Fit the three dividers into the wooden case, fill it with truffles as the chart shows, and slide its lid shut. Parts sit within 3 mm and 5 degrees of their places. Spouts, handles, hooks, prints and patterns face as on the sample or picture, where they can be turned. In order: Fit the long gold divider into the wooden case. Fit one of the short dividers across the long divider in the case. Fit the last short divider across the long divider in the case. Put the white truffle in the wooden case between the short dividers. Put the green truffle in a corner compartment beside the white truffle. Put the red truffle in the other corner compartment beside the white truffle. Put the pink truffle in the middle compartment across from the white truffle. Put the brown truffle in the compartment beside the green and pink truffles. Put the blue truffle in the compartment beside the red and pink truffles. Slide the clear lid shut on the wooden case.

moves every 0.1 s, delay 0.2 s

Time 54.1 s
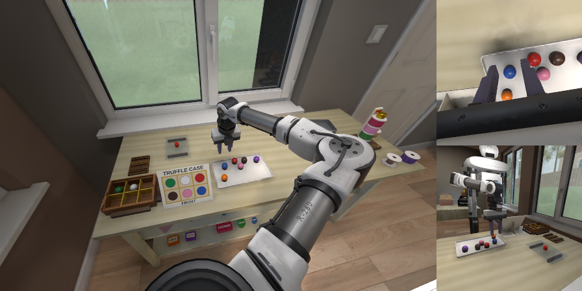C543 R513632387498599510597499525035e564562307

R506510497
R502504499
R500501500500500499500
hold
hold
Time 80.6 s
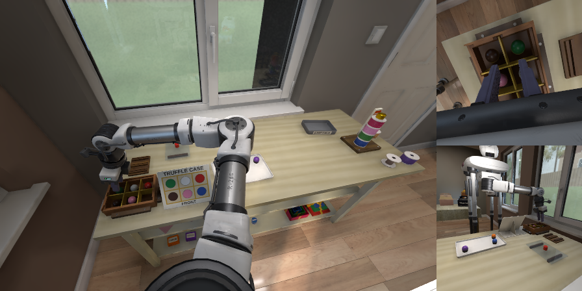C543 R411630345475597498491500600030e516568336

R558491536500515497500
R559493533500515497506
R562495531500515497500
R563497529500515497500
R563500527499515498500
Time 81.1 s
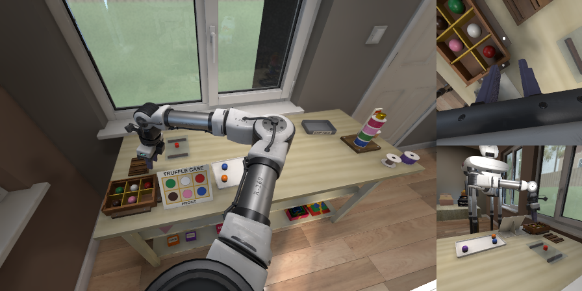C543 R444623366480598505521500598030e540562326

R563502524499515498500
R565505522499515498500
R566507519499515497500
R566512515499515497500
R564517511499514497500
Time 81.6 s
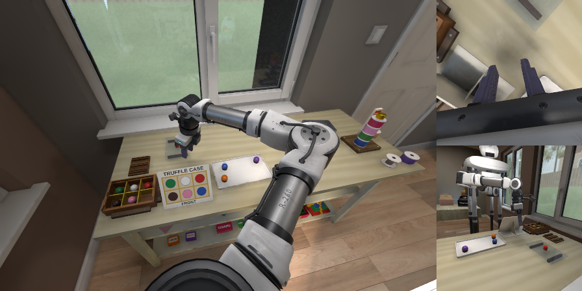C543 R474624378485598508545500590036e554561317

R558526502498514498500
R550531495499513498500
R533528490499510499500
R517521490499507499500e511509488
R506511493e505507495
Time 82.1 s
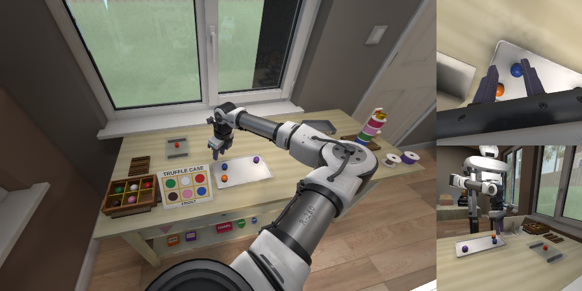C543 R506634381491599509566500575036e566565305

R502504498
hold
hold
R500507500
R500515500
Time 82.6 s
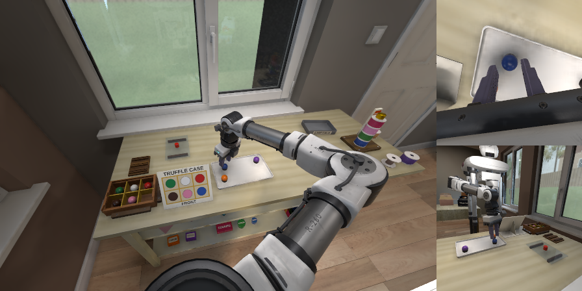C543 R510640378492599508571500571036e569568302

R500519499
R501516500
R501509500
R500504500
hold
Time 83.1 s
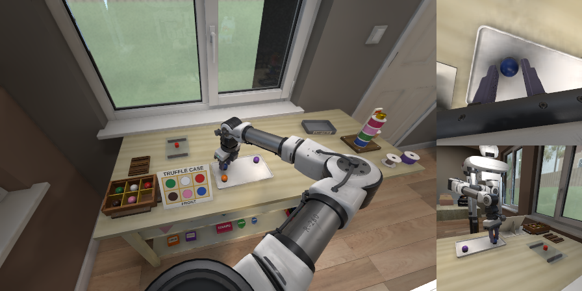C543 R511647378492599508571500571036e569571303

R499500500501500500497
R500499500501500500496
hold
hold
R500500500500500500497
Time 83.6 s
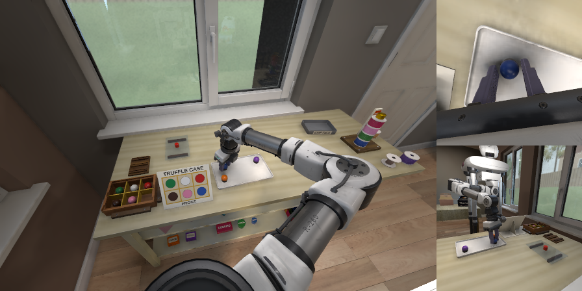C543 R511648378492599509571499571036e569571303

hold
R500500500500500500497
hold
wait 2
R500491500499500500497
R497482502499500500496
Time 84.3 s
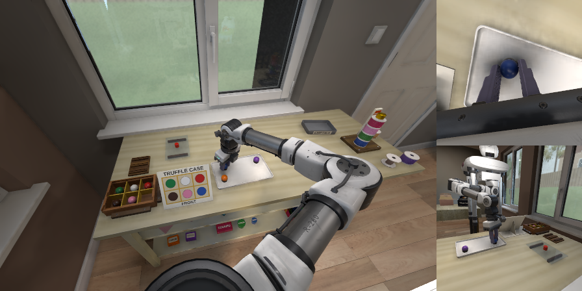C543 R511647378492599509571499571027e569571303

R485480514500495499508
R471484526499489499500
R454487526499485499500
R443487516499484498500
R437487503500483498500
